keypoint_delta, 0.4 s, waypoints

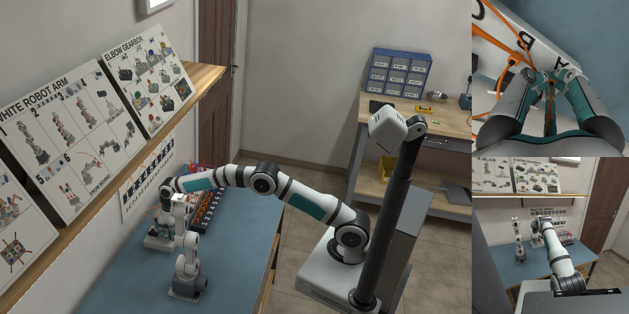R -238 1226 1313, -9 100 2, -54 -3 -84, 8, tips 0 -12 146, 12 -3 147, 7 11 146, -7 8 145, -10 -2 146. Base. Camera 1289, 3 53 85, 100 -5 0

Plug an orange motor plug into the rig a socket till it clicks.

R501500500516501526482499473t500484500i515495500m510512500r490516502l482493500 B500500500
